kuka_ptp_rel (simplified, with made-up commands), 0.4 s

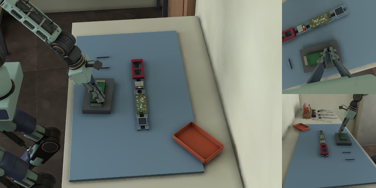R joints 25 3 8 130 14 28 -24, 450 -91 68, 36 2 -93, -6 -100 -4, 7. Torso joints 259. Camera 611 -1369 1319, 0 72 -70, 100 -2 -2

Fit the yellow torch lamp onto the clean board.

PTP_REL {A1 -1.90, A2 1.31, A3 0.19, A4 -2.60, A5 -6.69, A6 3.18, A7 7.16}
GRIP(12.2)
